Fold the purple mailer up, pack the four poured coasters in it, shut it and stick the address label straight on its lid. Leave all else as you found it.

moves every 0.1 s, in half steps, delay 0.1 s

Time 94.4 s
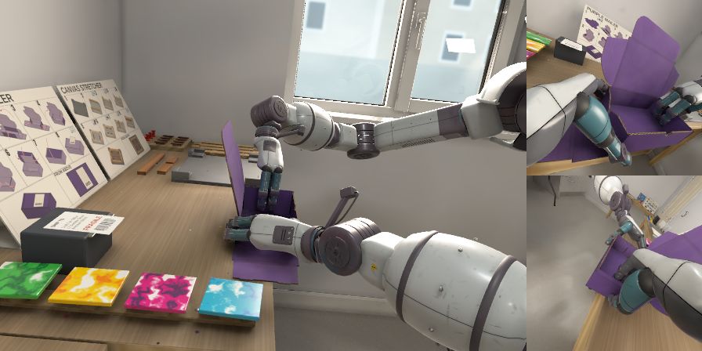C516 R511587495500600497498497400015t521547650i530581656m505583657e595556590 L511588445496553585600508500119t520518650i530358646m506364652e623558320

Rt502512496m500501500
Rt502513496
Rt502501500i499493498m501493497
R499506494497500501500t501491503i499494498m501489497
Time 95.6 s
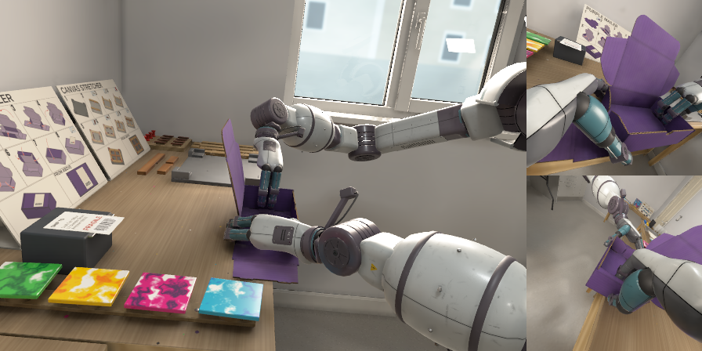C516 R511587496499599490497490401004t522546651i530570653m506571653e597558591 L511588445496553585600508500119t522518650i530358646m506364652e623558320

Lt499495501m499504501
hold
R499502497504500498500
R499504494510500500500
R499506494514500500500e485480494
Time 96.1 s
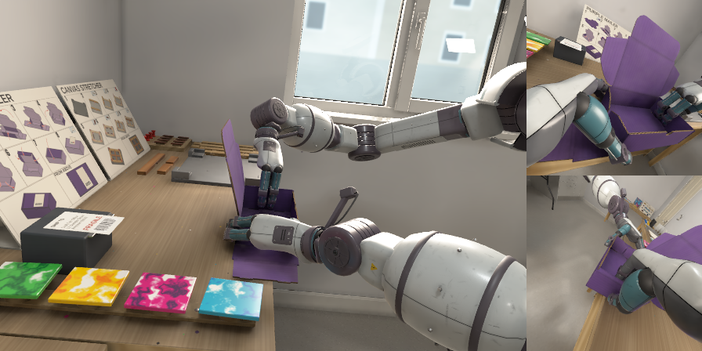C516 R511587496500600492497492400004t522546651i529570653m505571653e597558590 L511588445496553585600508500119t521517650i530358646m506365652e623559320

R500510493517500500500
R500512493518500498500
R499516494520500499500
R499518494517500500500
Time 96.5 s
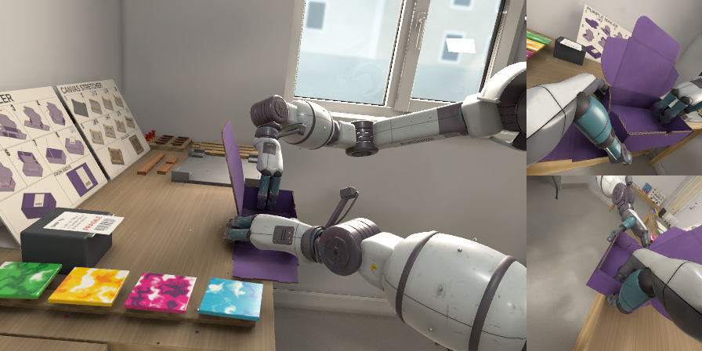C516 R511588495500600504497504400003t522546651i529569653m506570652e593554589 L511588445496553585600508500119t521517650i530358646m505364652e623559320

R501520496513500499500
R499520497508500498500
hold
hold
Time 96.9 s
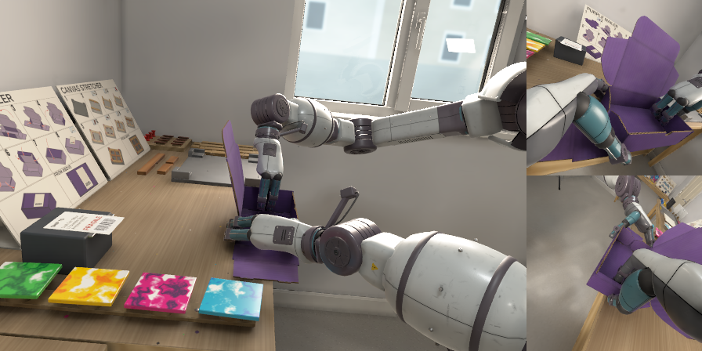C516 R511588495500599512497512401004t522545652i529568652m506569652e590552586 L511588445496553585600508500119t521517650i530358646m505364652e623559320

R500514500498498499500t503522492i500488496m501497499
R499510502t502517494i500492497m501498499
R500510500498500499500t501513496i500494498m500499500
R500510500t501510497i500496498m500500501
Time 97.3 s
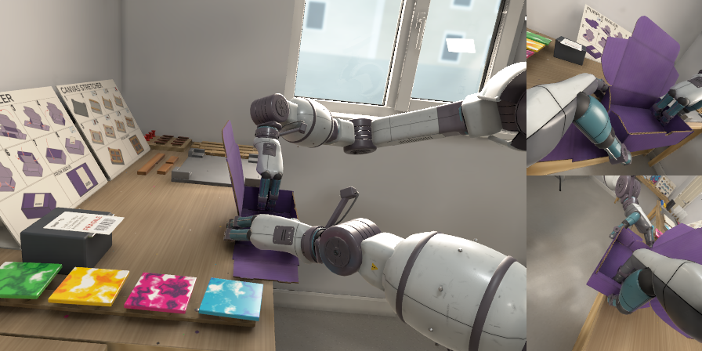C516 R511588495500599510497510401004t522544652i530569653m506570652e591552587 L511588445496553585600508500119t521517650i530358646m505364652e623559320

Rt501509498i500497499m500501501
Rt501507498i500497499
Rt501509497i500496499m500499499
R500512500503500499500t502518494i499490497m500496498
R501514498506500499500t503525490i499486494m500494497
R501518498507500500500
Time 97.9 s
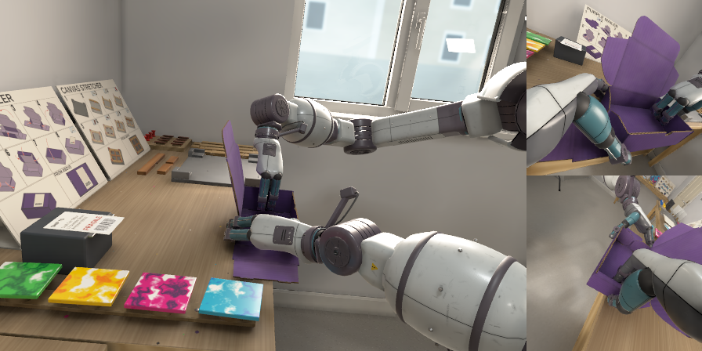C516 R511588495500599511497511401004t522545652i529569653m506570652e590552586 L511588445496553585600508500119t521517650i530358646m505364652e623559320

R499520497508500498500t503525490i500485494m500494497
R499524497511500498500m500494498
R499528497516500499500
R499532497514500500500
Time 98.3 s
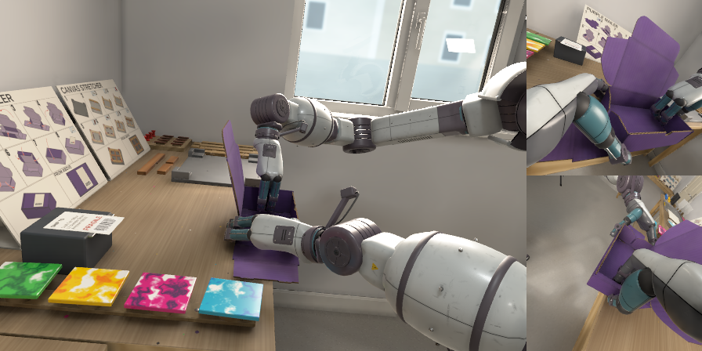C516 R511589495500599516497516401004t522545652i530568652m506569652e589551585 L511588445496553585600508500119t521517650i529358646m505364652e623559320

R498534499511500498500
R499534502
hold
hold
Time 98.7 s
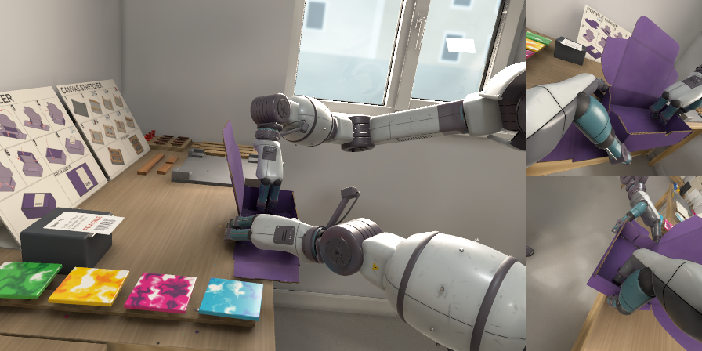C516 R511589494500597523497523403004t521542652i530566652m506567651e587549583 L511588445495553585600508500119t521517650i529358646m505364652e623559320

R500524507496498499500t502522493i500491497m500498500
R500518507491498499500t501507498i500497499m500499500
R500512507487500498500t500499500i499500500m500501500
R500508507484500499500i500501500
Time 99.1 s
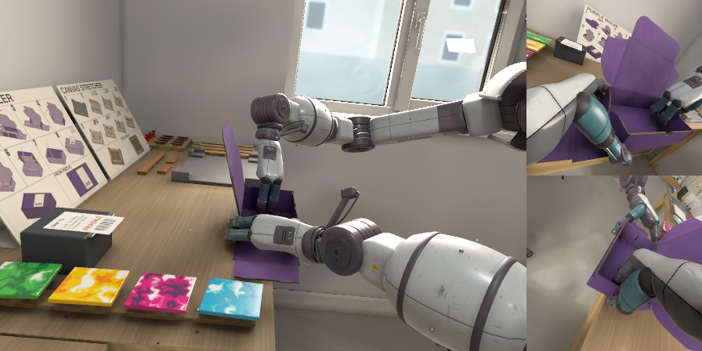C516 R511589494500598519498519402005t521541652i530566652m506567651e588551585 L511588445495553585600508500119t521517650i530358646m505364652e623559320

R500502507481500499500m500501500
R499496504480500501500t500499500i500501500m500501500
R499494502482500502500t500498500i500502500m500503500 Lt498495501i501502500
R500496500487500501500t500498499i500502499e512506511
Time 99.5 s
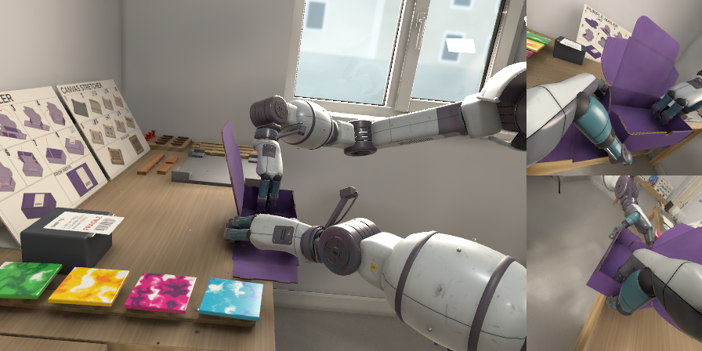C516 R511589495500600505497505400009t521540653i530569652m506569652e593555588 L511588445496553585600508500119t521517650i530358646m505365652e623559320

R501496496493500500500t500498499
R500500493
R499500494
Rt500503500i500507502m500504502
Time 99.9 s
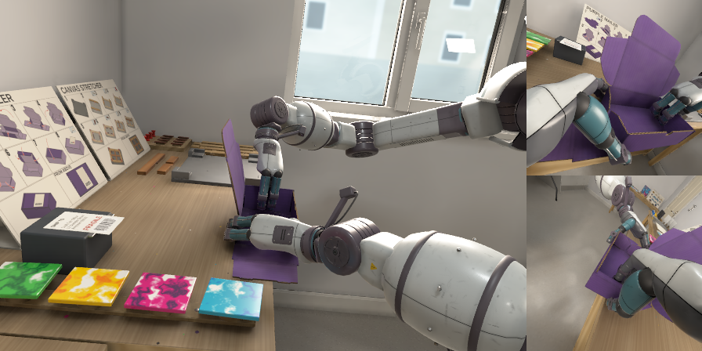C516 R511588493500600501497500400015t521536652i530571652m506572652e593555588 L511588446496553585600508500119t521517649i530359646m506365652e623558320

Rt501509499i500503502m500502502
Rt502516497i500497499m500499500
Rt501517496i500492498m501495498
R501500498i500493498m501494498
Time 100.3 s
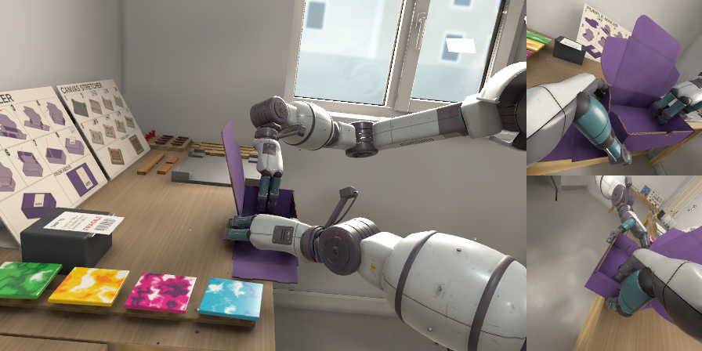C516 R511588494500600501497501400015t522539652i530574653m506574653e593555588 L511588445496553585600508500119t520517649i530359646m505364652e623558320

R503500499
R502500501m500497499 Lt501495501i500502501
R501502503503500499500
R501502503m500497499
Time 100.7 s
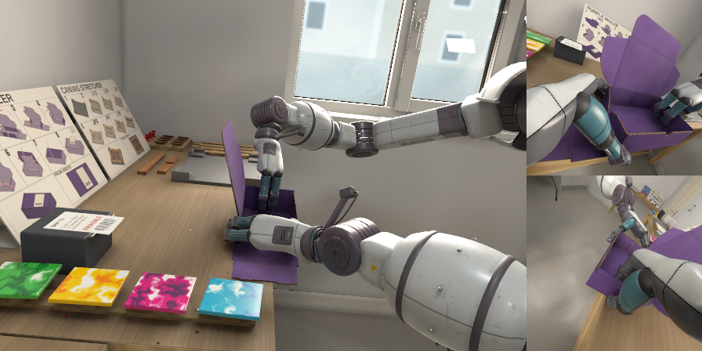C516 R512588494500600501497501400005t522544651i530570652m506570652e593555588 L511588445496553585600507500119t520517649i530359646m505365652e623558320

R501502503504500501500i500497499
hold
Rm500496499
hold
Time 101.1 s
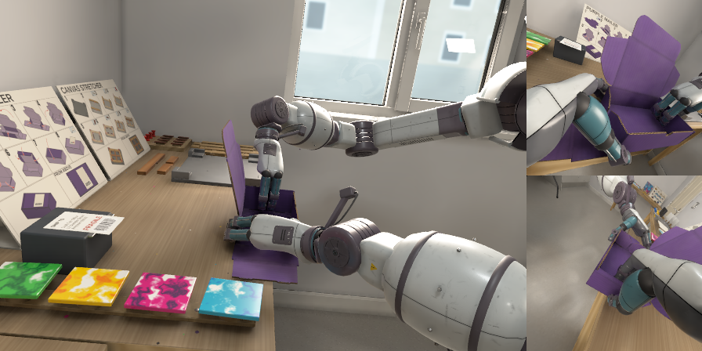C516 R512589495499600503497503400005t522544651i530570652m506570652e593554588 L511588445496553585600508500119t521516649i530359646m505365652e623558320

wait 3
R502500501m500496498
hold
hold
Lt501495502i500501501m499503500
Lt500498501m500501500
Lt500500499i500501500m500499500
Lt500500499i500500499
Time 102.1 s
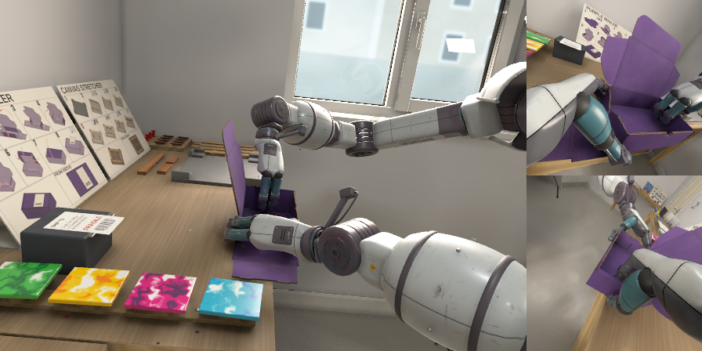C516 R512589495499600503497503400005t522544651i530570652m506570652e593554589 L511588446496553585600508500119t521517649i530359646m505364652e622558320

Lt500501499i500499499m500499499
Li500498499m500499499
Lt499502499i500498498m500498498
Lt500506497i500494495m500494496
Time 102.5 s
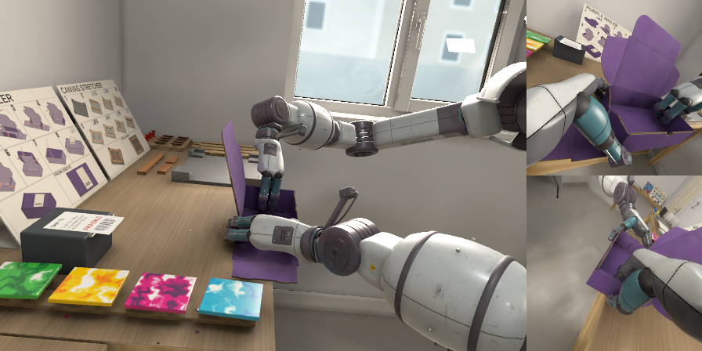C516 R512589495499600503497503400005t522544651i530570652m506570652e593554589 L511588446496553585600508500119t521518648i530358645m505363651e622558320

Lt501511495i500492494m500490493
Lt503509496
Lt500506497i500497499
Ri500497500m500495498 Lt499503498i499500501
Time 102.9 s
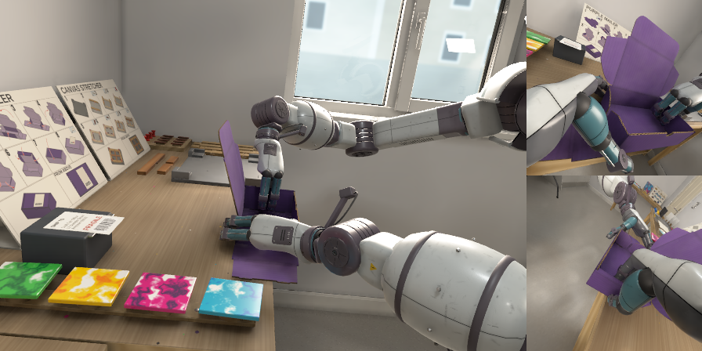C516 R512589495499600503497503400005t522544651i530570652m506570652e593554589 L511588446496553585600508500119t522528644i530350639m505354645e622558320

Li499502502
L499496487i500503502
L498488464i500503502
Rt500511497m501494498 L497476447i500502502
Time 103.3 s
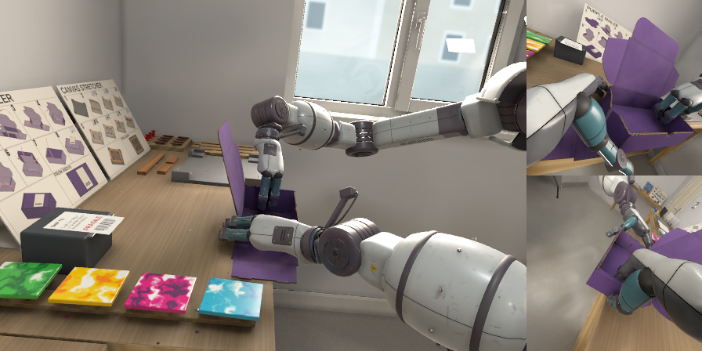C516 R512589495500600503497503400005t522544651i530570653m506569652e593554589 L511588444496553585600508500119t521531642i530352641m505352644e623558320

L500470440497500501500
L503466443487500501500
L504462452477500501500
L505460465473502501500
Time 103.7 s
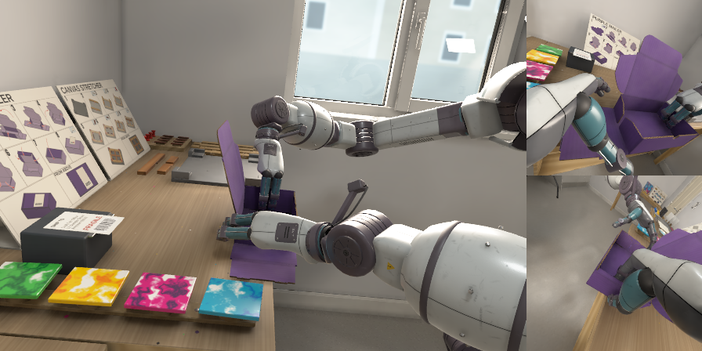C516 R512589495500600503497503400005t522544652i530570653m506569653e593554589 L511580430495560580600508499119t521531642i530353643m505352644e627546312

L507466473470502501500
Rt500511497i499496499m500493497 L506476485477500501500
L503488492488500499500
hold
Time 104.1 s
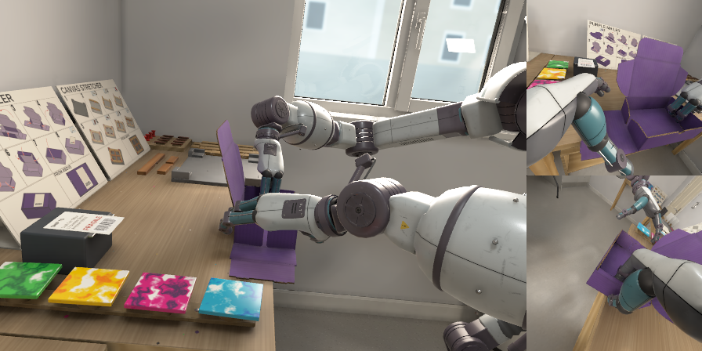C516 R512589495500600503497503400005t522544652i529570653m506569653e593554589 L512576426496572570600509498119t521531642i530353643m505352644e627541310

hold
hold
Lt509495503i501498499
Lt544468508i502489494m500491499
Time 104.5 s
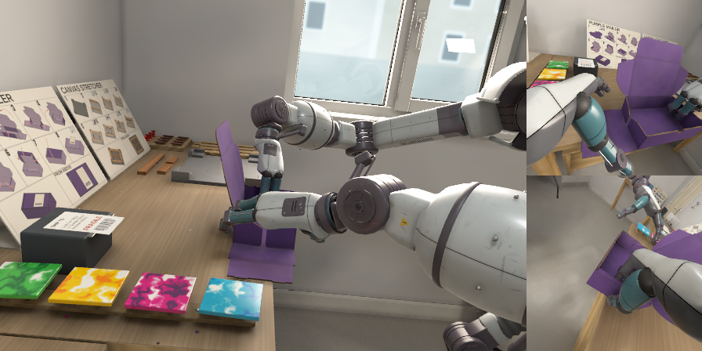C516 R512589495500600503497503400005t522544652i529570653m506569653e593554589 L512576426496572570600508497119t522531642i530353643m505352644e627541310

Lt572432496i505478486m501478495
Lt568400472i506482488m501470490
Lt526389451i505483485m501470484
Lt479407452i503490489
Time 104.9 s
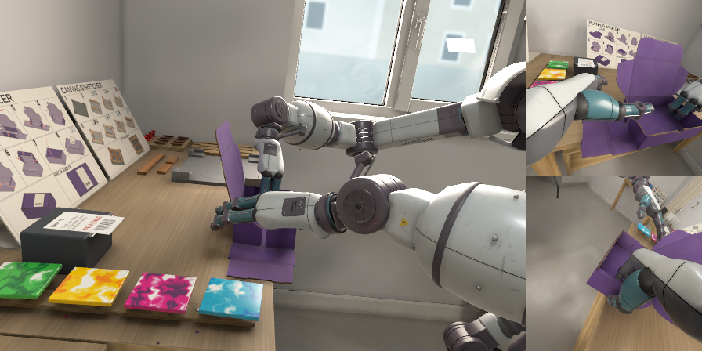C516 R512589495500600503497503400005t522544652i529570653m506569653e593554589 L512576426496572570600508497097t606446629i536332629m506324636e627541310

Lt470449474i501495494m500495495
Lt481484494i498505505m500503503
Rt500512497m500492497 Lt492507509i491532526m499529520
Lt489526516i488572536m499593520
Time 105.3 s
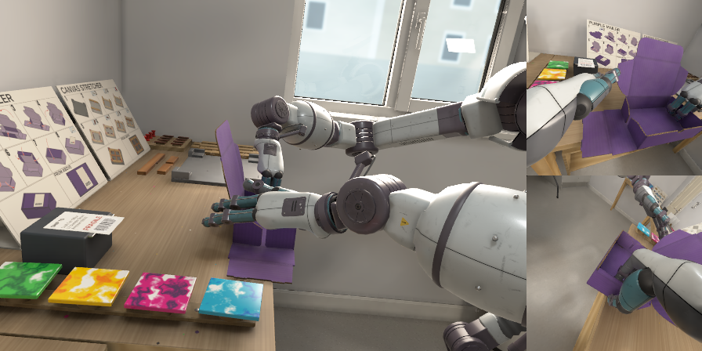C516 R512589495500600503497503400005t522544652i529570653m506569653e593554589 L512576426496572570600508497029t579378596i534335632m506322636e627541310

Lt477542514i492598524m501617481
Rt500513496i500495499m501492496 Lt463551501i498580506m503590447
Lt466542493
Lt477527494i501514497
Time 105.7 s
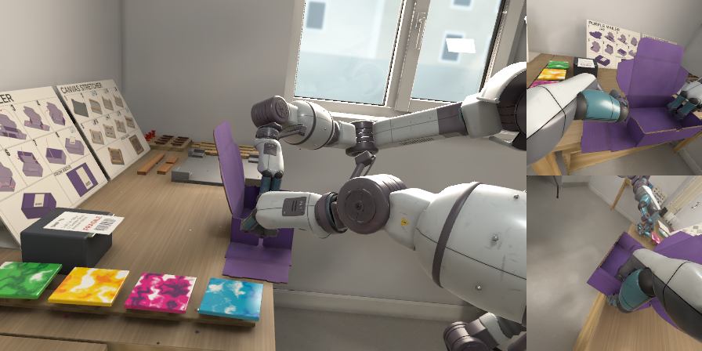C516 R512589495500600503497503400004t522544653i529570654m506568653e593554589 L512576426496572570600508497000t544433606i526438655m508444603e627541310

Lt489510495i500503499m501503491
Lt491504496i500500499m500501493
R500498500 L501496503497506505500t498502498i500502499m500500495
R500492500 L503488507492518512500t498501498i500502500
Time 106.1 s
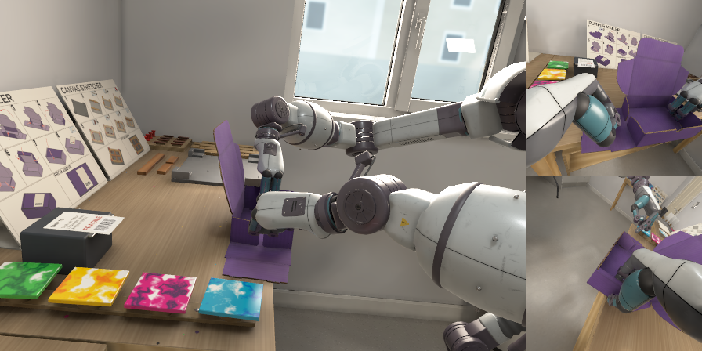C516 R512589495500600503497503400004t522544653i529570654m506568653e593554589 L512576426496572569600509497000t533445603i526440653m508446594e627541310

R497492501 L503482509490526518500t497500497i501503499
R490494500 L505482511489528519500i500501500e491484499
R480498501500496500500 L506484509488528518500
R471500500500494500500 L506482509488528518500
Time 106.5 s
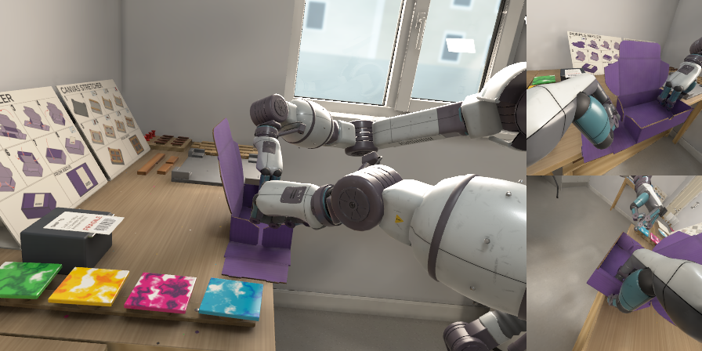C516 R510587495500600503499503400004t522544653i529570654m506568653e592553587 L514572428499578563594522475000t530446600i526440654m508446593e625538311

R467500499500494500500 L505484511488528518500
R466500501 L506482512488528518500
R466498501502494501500 L506482512488530518500
R464498502502494501500 L508482510488530518500
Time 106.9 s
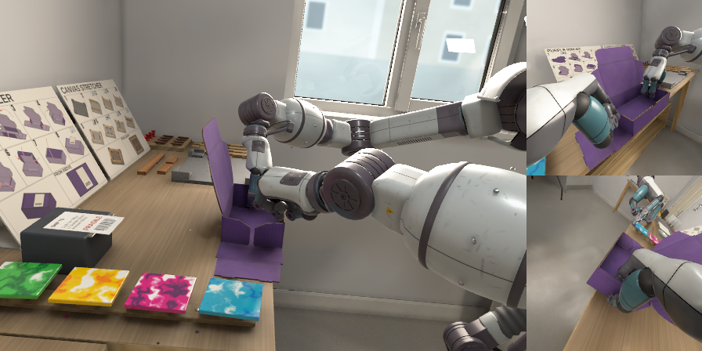C516 R503588495500600503502503400004t522544653i529570654m506568653e588553583 L515569429500583556585530456000t530446600i526439654m508446593e623538312

R474502499 L508484510490528518500
R488508499 L508484510490528518500
R497508501 L508484513488528518500
L508482513488528518500
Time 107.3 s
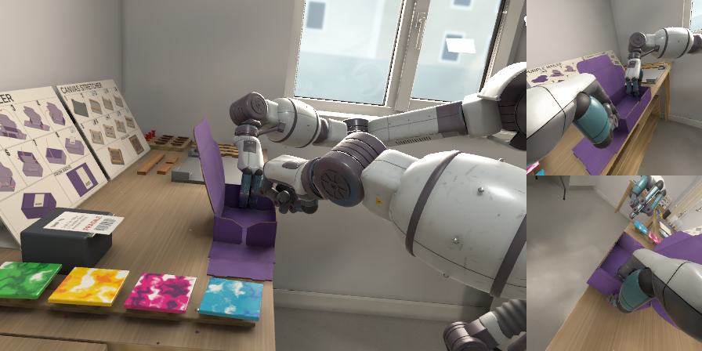C516 R499588495500600504504504400004t522544653i529570654m506568653e585552579 L517565432499588548566536434000t530445600i526439654m508446593e619540315

L508482510488528518500e479496512
L508484510488528518500e477492513
L509484511488528518500
R500500500500498500500 L511486512489528516500
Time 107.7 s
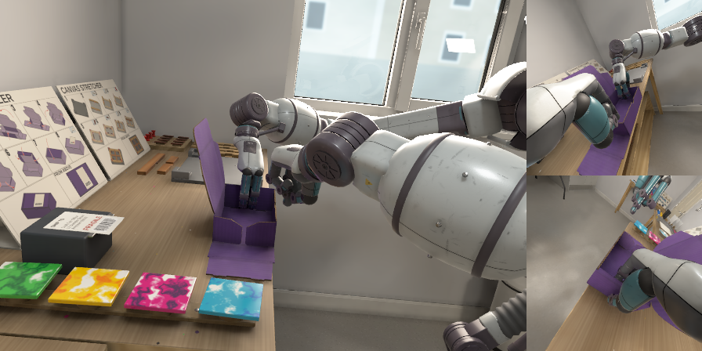C516 R499589495500600504504504400004t522544653i529570654m506568653e585552579 L518562433496591541548538421000t530445600i526439654m508446593e615539316

L509482511489528516500
Rt499513495m500491495 L509482511488528518500
L506486509491522513500
hold
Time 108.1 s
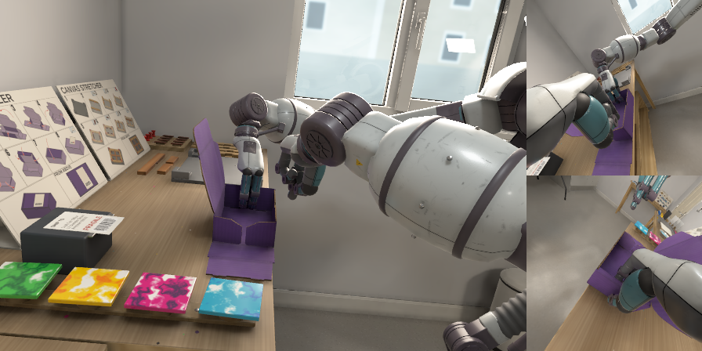C516 R499589495500600504505504400004t521544652i529570654m505568653e585552579 L520558436491594534524535410000t530445600i526439654m508446593e610539320

hold
hold
L502500504499502502500
L502500528493510507500
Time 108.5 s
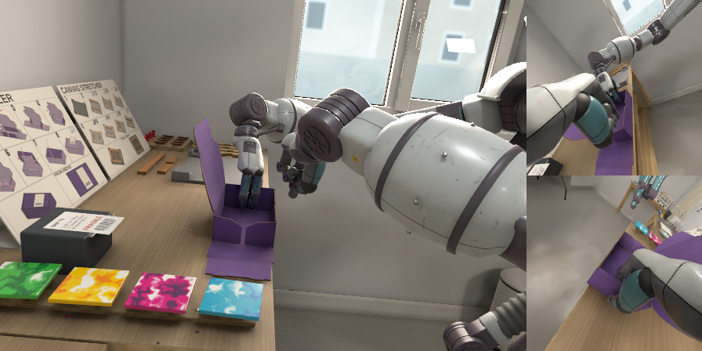C516 R499589495500600504505504400004t521544652i529570654m505568652e585552579 L520558436491594533523535409000t530445600i526439654m508446593e610539320

L503500553488520514500
L501498569488526518500e449500542
L499498572488528518500e445498547
L499498579487526515500e439496557
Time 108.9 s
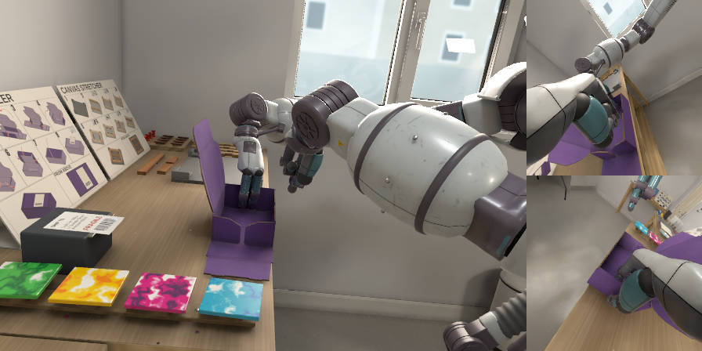C516 R499589495500600504505504400004t521544652i529570654m505568652e585552579 L520558447486595528506529404000t530445600i526439654m508446593e603540326

L497500585487526515500e437496563
L494500593489524516500
L491502598491520513500
Rt498514496m501492496 L489502597494512508500
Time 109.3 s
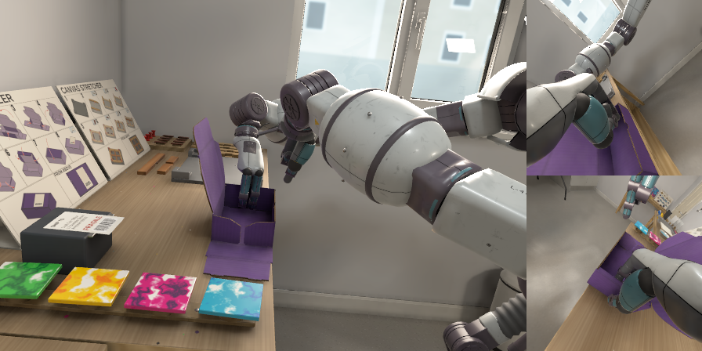C516 R499589495500600504505504400004t521544652i529570654m505567652e585552579 L519558468479595522483519403000t530445600i526439654m508446593e586539344

L485506592e452496569
L481510584
L479518576501500503500
L477528557
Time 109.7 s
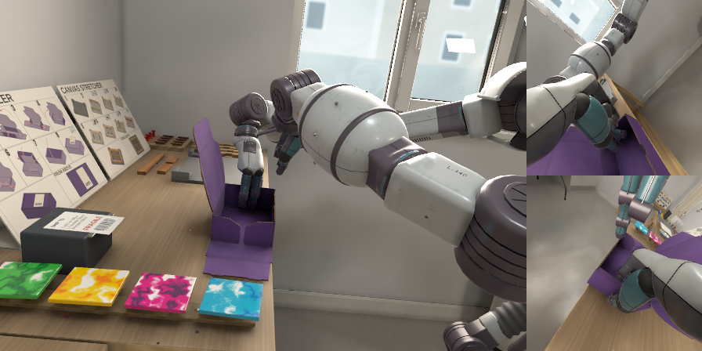C516 R499588495500600504505504400004t521544653i529570654m505568653e585552579 L515560485479595522481517403000t530445600i526439654m508446593e578539356

L477536540
L481540521
L487538508
L494524501
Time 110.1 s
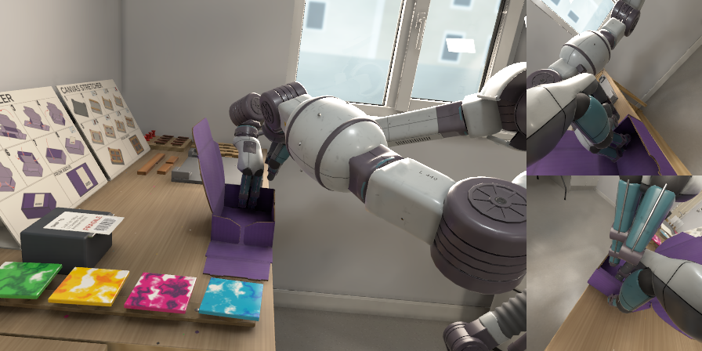C516 R499589495500600504505504400004t521544653i529570654m505568653e585552579 L511569493478595522480517404000t530445600i526439654m508446593e575544365

L498508499500500500500
hold
hold
L500508500e499496497
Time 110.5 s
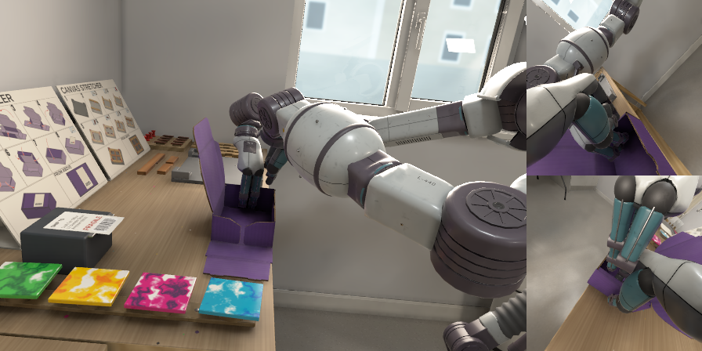C516 R499589495500600504505504400004t521544653i529570654m505568653e585552579 L511570493478595522480518404000t530445600i526439654m508446593e575544365

L498516499500502500500
L498524496
L501528496
L502532494
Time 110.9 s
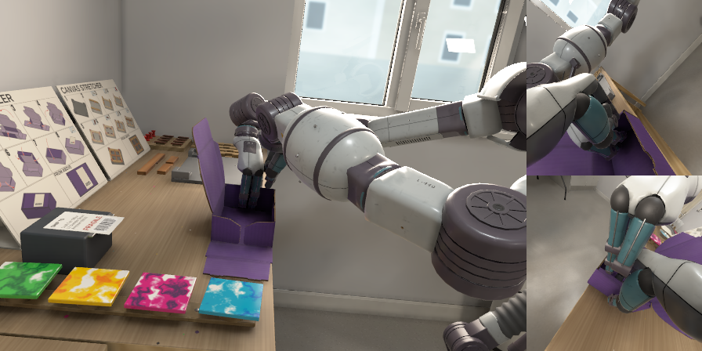C516 R499589495500600504505504400004t521544653i529570654m505568653e585552579 L510572492478595522479518404000t530445600i525438654m508446593e575545365

R500500500 L501538496i500503499
L498538496i501504499
L497538498
Li501505498
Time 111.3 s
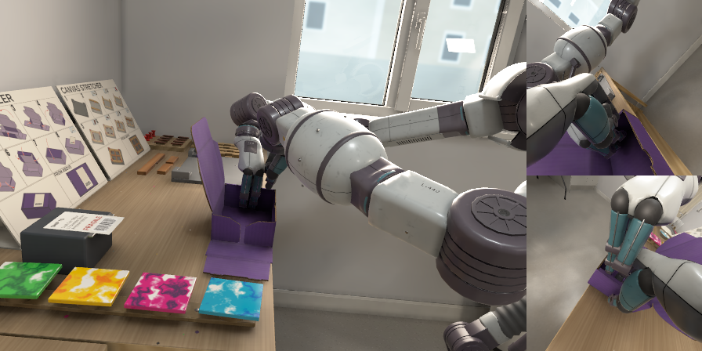C516 R499588495499600504505504400004t520545653i529570654m505568653e585552579 L510573492478595524479519404000t530445600i525437655m508446593e576546364

hold
Rt499516495i500492497m502490495 L499532497i501506498
Rt500519493i500490496m502489494 L499502497i502509497
Ri500489496 L500466493i502510497
